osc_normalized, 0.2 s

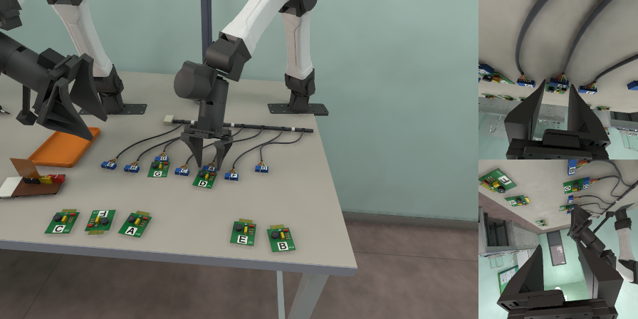R 414 -214 160, 9 81 -58, -99 13 3, 62. L 365 3 17, 49 -16 -86, 31 95 0, 45. Camera 901 11 463, -77 9 -63, 8 100 4

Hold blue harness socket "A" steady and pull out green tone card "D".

[0.000, 0.000, 0.000, 0.000, 0.000, 0.000, -0.66, -0.001, 0.001, -0.021, 0.004, 0.004, 0.000, -0.20]
